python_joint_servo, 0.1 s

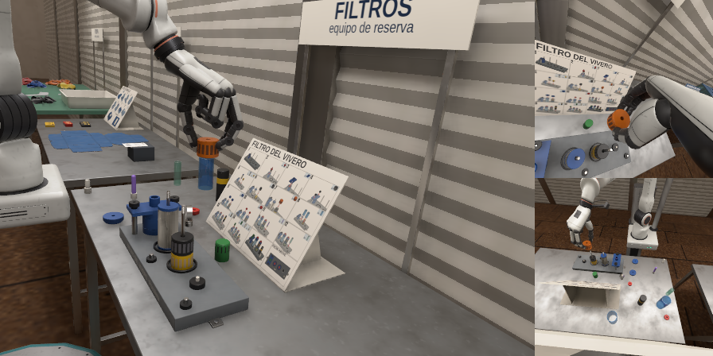R joints 50 -6 114 8 43 -41, 445 -363 320, 1 1 -100, 85 -53 1, 39, tips 21 36 176, 34 98 178, 9 95 177, -15 61 79, -31 60 72. Torso joints 587. Base. Camera 83 -1154 507, 53 79 -29, 84 -53 9
arm.servo_j([0.881, -0.102, 1.996, 0.143, 0.757, -0.724])
arm.gripper.move(0.039)
arm.move_thumb(0.021, 0.036, 0.176)
arm.move_index(0.034, 0.098, 0.178)
arm.move_middle(0.009, 0.095, 0.177)
arm.move_ring(-0.015, 0.061, 0.079)
arm.move_little(-0.031, 0.060, 0.072)
torso.move(0.587)
base.move(0.000, 0.000, 0.000)

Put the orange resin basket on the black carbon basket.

arm.servo_j([0.983, -0.070, 2.025, 0.256, 0.739, -0.917])
arm.gripper.move(0.024)
arm.move_thumb(0.024, 0.054, 0.172)
arm.move_index(0.033, 0.087, 0.176)
arm.move_middle(0.009, 0.089, 0.175)
arm.move_ring(-0.015, 0.062, 0.079)
arm.move_little(-0.030, 0.059, 0.072)
